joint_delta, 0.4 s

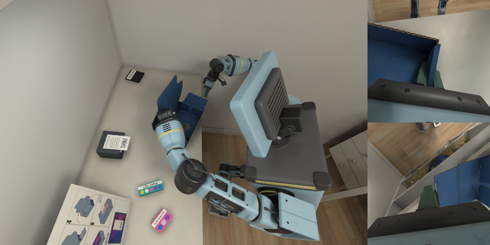R joints 127 85 -94 113 104 -82 36, 427 -407 27, 4 27 -96, 15 95 27, 0. L joints 131 0 -108 63 -55 95 -130, 498 -12 23, -41 7 -91, 16 99 0, 9. Torso joints 327. Base. Camera 447 406 863, 6 -55 -83, -96 -27 11

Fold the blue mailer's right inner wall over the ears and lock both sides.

R490480495513469500536501 L480489496470513522486498
